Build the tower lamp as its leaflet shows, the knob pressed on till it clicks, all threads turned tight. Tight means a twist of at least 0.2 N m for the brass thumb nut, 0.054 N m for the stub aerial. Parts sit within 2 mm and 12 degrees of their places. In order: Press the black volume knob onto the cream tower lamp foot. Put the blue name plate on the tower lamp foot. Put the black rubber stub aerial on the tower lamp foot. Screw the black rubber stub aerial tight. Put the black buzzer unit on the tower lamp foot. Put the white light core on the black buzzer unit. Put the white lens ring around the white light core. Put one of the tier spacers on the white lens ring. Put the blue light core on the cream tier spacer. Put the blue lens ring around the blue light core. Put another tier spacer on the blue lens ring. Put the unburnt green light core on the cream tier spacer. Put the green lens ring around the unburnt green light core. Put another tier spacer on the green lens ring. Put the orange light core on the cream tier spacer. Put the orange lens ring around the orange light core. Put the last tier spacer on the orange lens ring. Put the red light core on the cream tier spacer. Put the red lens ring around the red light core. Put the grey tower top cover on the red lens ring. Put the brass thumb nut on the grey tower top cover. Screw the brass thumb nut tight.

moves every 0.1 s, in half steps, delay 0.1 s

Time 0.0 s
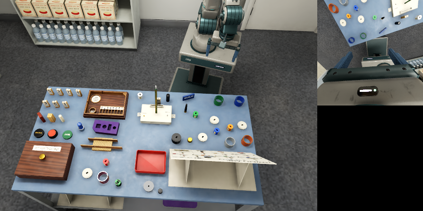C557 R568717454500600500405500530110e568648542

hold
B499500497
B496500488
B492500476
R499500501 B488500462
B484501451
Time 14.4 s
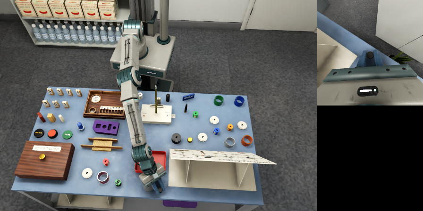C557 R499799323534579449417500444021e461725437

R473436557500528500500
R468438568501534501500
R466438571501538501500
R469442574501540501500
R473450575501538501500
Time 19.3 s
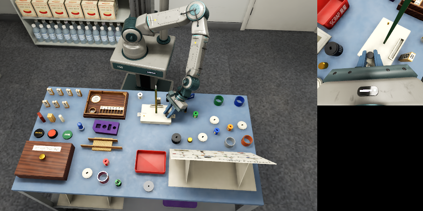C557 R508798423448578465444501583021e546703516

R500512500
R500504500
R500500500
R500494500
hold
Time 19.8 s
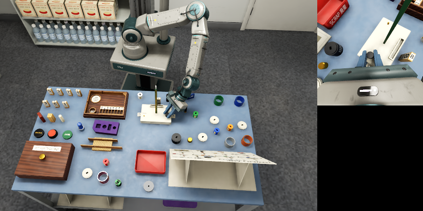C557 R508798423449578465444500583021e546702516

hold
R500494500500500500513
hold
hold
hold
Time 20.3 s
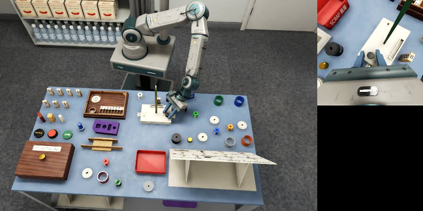C557 R508797423449579465444500583034e546702516

R500498500
R500488500
R500476500500500500495
R502464504
R508458509500502500500
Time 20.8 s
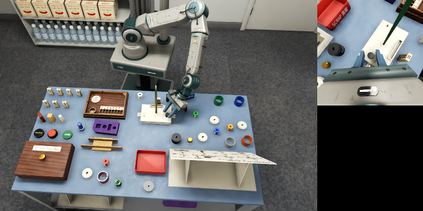C557 R508793423449579465444500583029e544699518

R518464522500506500500
R532476536500508500500
R547482553501512501500
R560484567501516501500
R568488574500518500500
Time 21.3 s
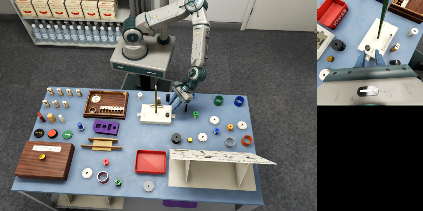C557 R518786433446579470451500587029e545698529

R569498575500518500500
R568510574500518500500e501504535
R565520571500518500500e494490513
R554522559500516500500e493488502
R542522546501512501500e497494495
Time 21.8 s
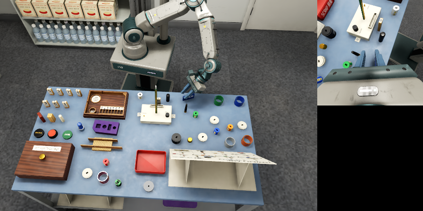C557 R534788452442579478465501594029e545698537

R529518531501508501500e500498494
R518512519501504499500e501502499
R508506509
hold
hold
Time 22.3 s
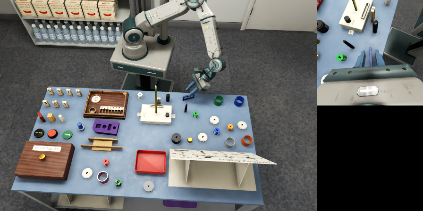C557 R539791456441579481469500595029e545698537

R499500499500502500500
hold
R500500500500500500500
hold
hold
R499512499
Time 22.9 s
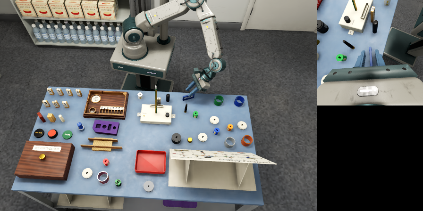C557 R539791456441579481469500595029e545698537

R499524499
R499538501
R499542501
R499536501
R501524499
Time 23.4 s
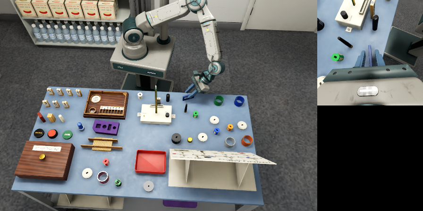C557 R539799456441579481469500595029e547703536

R500512500
R500506500
R500502500
R500502500500500500472
hold
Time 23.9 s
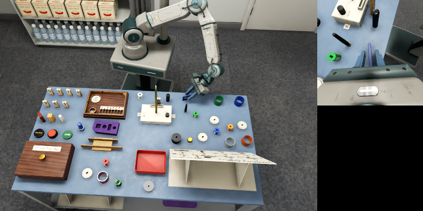C557 R539802456441579481469500595029e548705535

hold
hold
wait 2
R500486500
R499472499
R491456489500502500500
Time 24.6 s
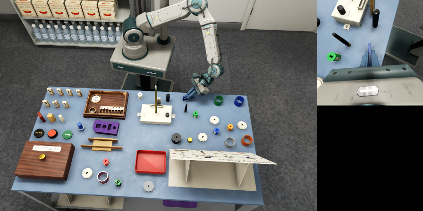C557 R539800456441579481469500595007e547703535

R482450476499506501500
R465456452500512503500
R447470436499516504500
R428480430499520504500
R416484438499522504500
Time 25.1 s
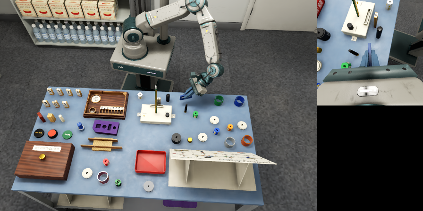C557 R530790446438577486478500598007e545700525

R402488453497522506500
R396492466499522507500
R396496485500522506500
R402498496499520504500
R418500507499516504500
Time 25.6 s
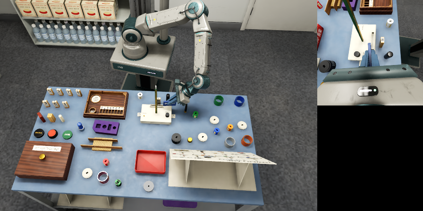C557 R505788437433575499498500600007e543699513

R438500509500510503500e499502489
R459502507500506503500e501504493
R475500504500504503500e500502494
R489500503e498500496
R495500503500502500500
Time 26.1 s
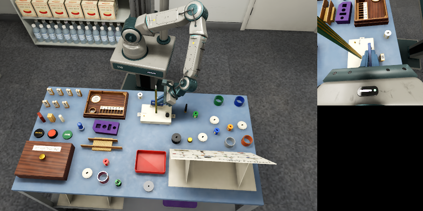C557 R493788438431573504505500600007e543699511

hold
hold
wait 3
R500504500
R500508500
R500512500
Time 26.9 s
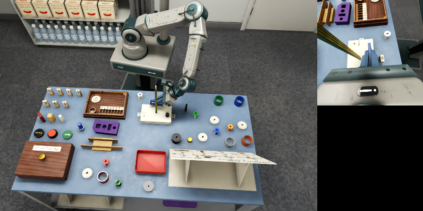C557 R492789439432573504506500600007e543699510

R500510500
R500508500
hold
R500502500
R499502501
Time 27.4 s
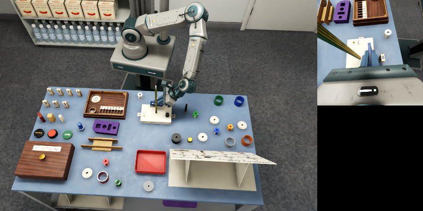C557 R492791439432573504506500600007e544700510

R500504503
hold
R500504503
R500506503
R504506501501500499500
R506508500
R504510501500500494500
R500512500500500492500
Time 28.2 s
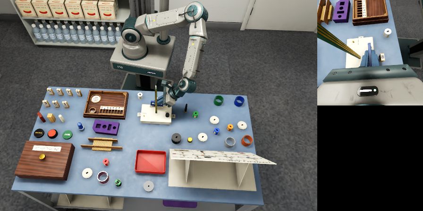C557 R493791439433574504506500600007e543700510

R499514501499500489500
R500514500501500490500
hold
R500512500501500499500
hold
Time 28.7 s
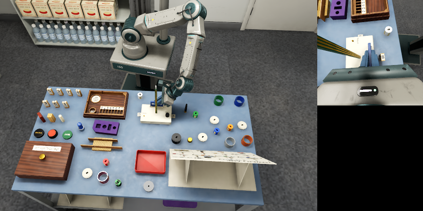C557 R493792439438578503506501600007e541696509

hold
R501506501
R501498501
R501492501
R500484500500500503500
R497484500500500508500
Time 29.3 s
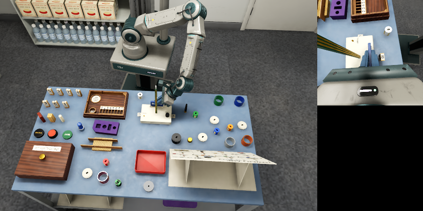C557 R493791439438579504506500600007e541695509

R499488499502500513500
R500492500501500511500
R500496500500500508500
R499498501
hold
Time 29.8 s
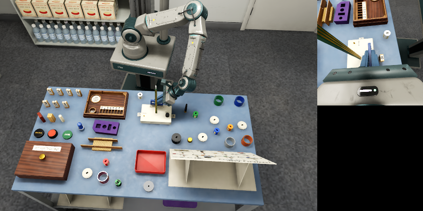C557 R493788439432573504506500600007e543699511

hold
hold
hold
R499504499
R497510497
R499512499
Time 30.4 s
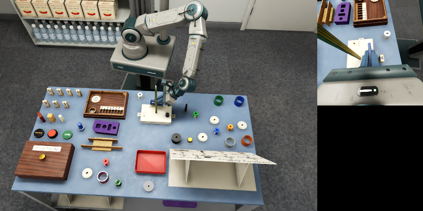C557 R492789439432573504506500600007e543699510

R500510500
R500506500
R500506500
hold
R500502503
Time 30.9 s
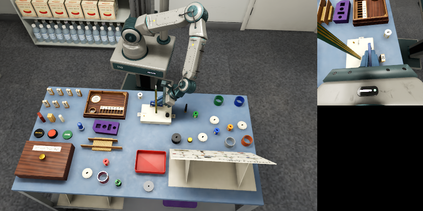C557 R492791439432573504506500600007e543700510

R499502504
R500504506
hold
R501504501500498500500
R503502500
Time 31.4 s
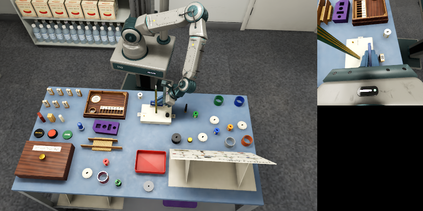C557 R493792439432573504506500600007e544700510

R504504498500500497500
R504506498500500494500
R500504497500500492500
R499504499499500489500
R499506499499500489500
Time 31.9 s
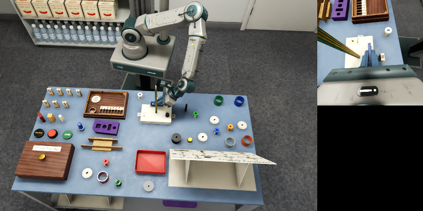C557 R493793439436576504505500600007e542698509

R500504500500500492500
hold
hold
R500502500
R500506500
R500506500
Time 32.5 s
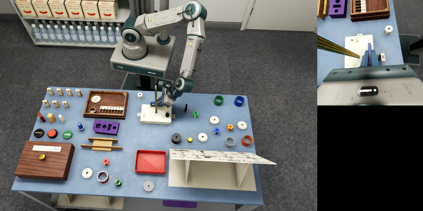C557 R493794439438579503506500600007e541697508

R500506500
hold
hold
R500502500500500500512
hold
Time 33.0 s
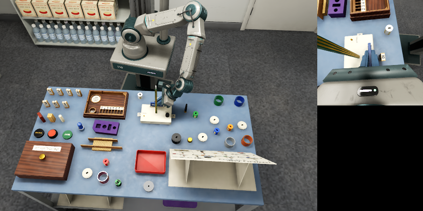C557 R493794439438579503506500600007e541697508

hold
hold
R497498500
R500486500
R500472500499498499514
R503462503500494497500
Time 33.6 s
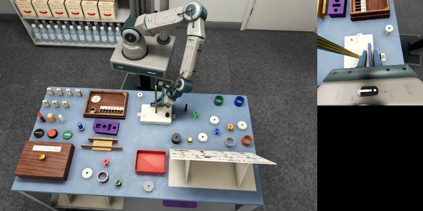C557 R493793439438579503505500600019e541695509

R506458508501488496500
R512468513501476493500
R518482519501462490500
R523488526502450489500
R527488530504442487500
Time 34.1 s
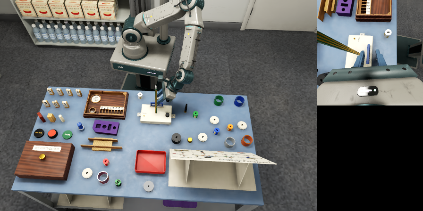C557 R496785442444582491484500599033e534683519

R532488534505438486500
R533488532506438484500
R534490528511436485500
R534492522512436487500
R536494514512436489500
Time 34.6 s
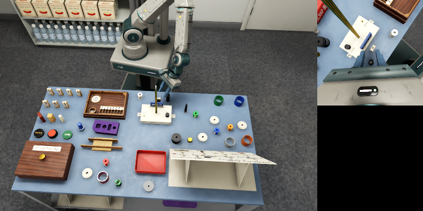C557 R504782450466590471434500575033e516665528

R537496506512436489500
R540498498514436491500
R539500489515436492500
R541502481517436493500
R540504477517436496500
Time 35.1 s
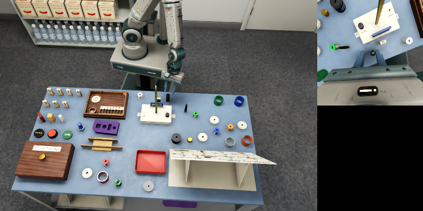C557 R514782449492595470404500527033e499657517

R540504474517436499500
R541504472517436502500
R541506472517436502500
R540506474519436503500
R540506474516438506500e505522446
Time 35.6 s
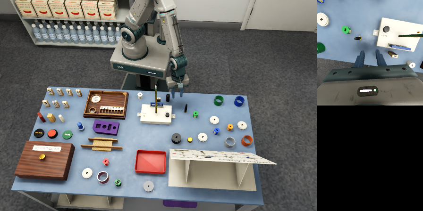C557 R524783442504599484404499471033e493659500

R537506474513438506500e513524453
R534506477512444508500
R527504479510452507500
R523504483507462507500
R516502488506470505500
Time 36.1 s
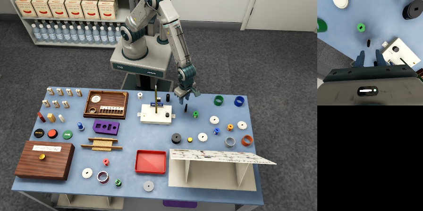C557 R533785436502600497429500429033e496665489

R512502492504480504500
R507502495501488501500
R503500497500494500500
hold
hold
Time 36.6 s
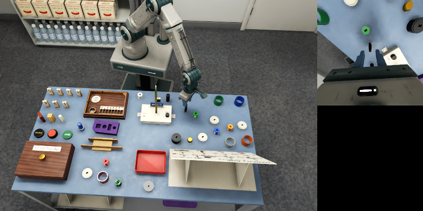C557 R535785435500600500440500420033e497666487

hold
hold
R500512500
R500526500
R500544500
R500558500
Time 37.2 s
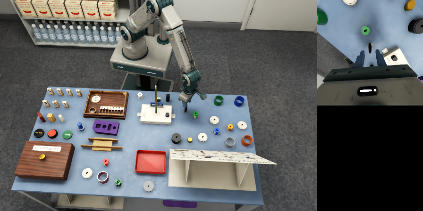C557 R535790435500600500440500420033e499668485

R500560500
R500554500
R499536501
R499524501
R500512500
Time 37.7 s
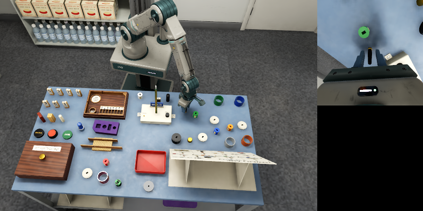C557 R535802435500600500440500420033e503674480

R500506500
hold
R500500500500500500467
hold
hold
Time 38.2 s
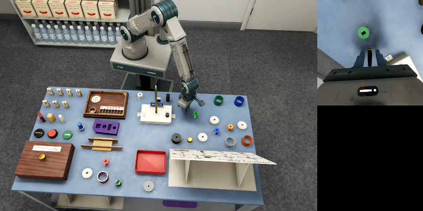C557 R535802435500600500440500420012e503675479

hold
hold
hold
R500486500
R500472500
R495454493500494500500
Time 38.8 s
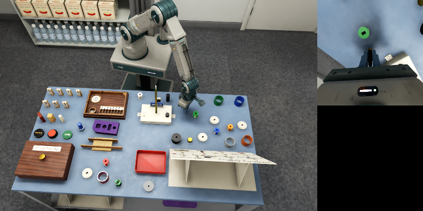C557 R535800435500600500440500420012e502673480

R491444484500486500500
R481446467500474500500
R472454451500462500500
R460460440500452500500
R448460435500442500500
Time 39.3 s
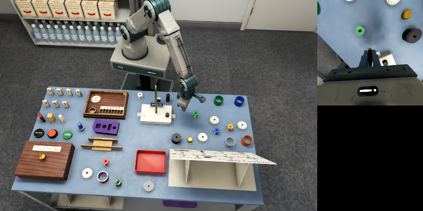C557 R529787425500600500463500407012e493669480

R436462437500438500500
R425470443500436500500e449496482
R412478454500434500500
R406486464500434500500
R398492470499434501500
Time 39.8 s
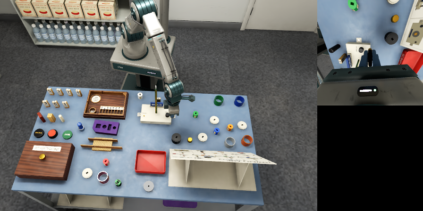C557 R509780412500600500519500402012e479668475

R397498477499436501500
R400504489500434500500
R408510501500434500500
R423516517500436500500
R438520533500440500500
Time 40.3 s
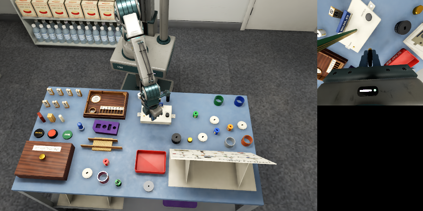C557 R485782411500600500570500428012e463666474

R456520541500448500500
R467520543500456500500
R480518541500466500500
R488516535500474500500
R493512523501482501500
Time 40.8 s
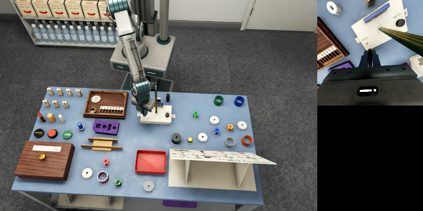C557 R477787421500600499591500458012e457664478

R497508516501488501500
R498504509
R499500504499498499500
hold
hold
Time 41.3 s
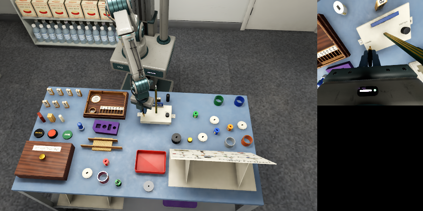C557 R477788423500600500593500463012e456663478

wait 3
R500512500
R500524500
R500528500
R501524501
R500518503
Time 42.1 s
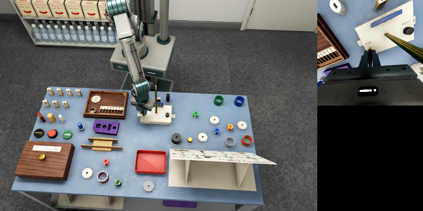C557 R477793423500600500593500463012e456666475

R500512500
R500506500
R500504500
hold
hold
R500504500500544500500
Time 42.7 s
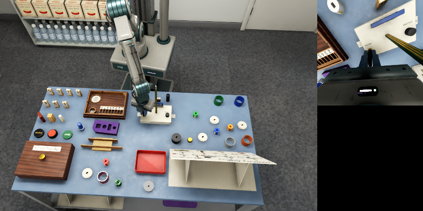C557 R477794423500600500593500463012e456666474

R500504500500588500500
R500504500501610501500e544496505
R500504500501612501500
R500504500500614500500
R500504500500614500500
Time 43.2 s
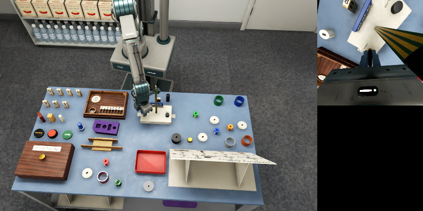C557 R477794423500600500540500408012e465665475

R500504500500614500500
R500504500500614500500
R500504500500614500500
R500504500501612501500
R500504500500612500500e544506502
